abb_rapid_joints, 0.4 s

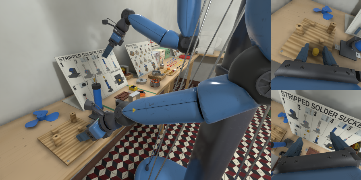R joints 25 -16 131 12 -82 150, 423 -327 269, 58 -4 -82, 8 -99 11, 94. L joints -28 -14 77 -36 -14 -139, 434 63 32, 75 -24 -62, -31 -95 0, 48. Torso joints 845. Base. Camera 234 444 413, 2 -90 -44, -100 -3 2
T_ROB_R: MoveAbsJ [25.3,-16.2,131.3,12.0,-81.8,150.2], vmax, fine, tool0;
T_ROB_R: g_MoveTo 94.0;
T_ROB_L: MoveAbsJ [-27.9,-14.3,77.0,-35.8,-13.6,-138.8], vmax, fine, tool0;
T_ROB_L: g_MoveTo 47.7;
Set_torso [845.0];
Set_base [0.0,0.0,0.0];

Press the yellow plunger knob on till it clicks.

T_ROB_L: g_MoveTo 11.7;
Set_base [0.1,0.1,0.0];
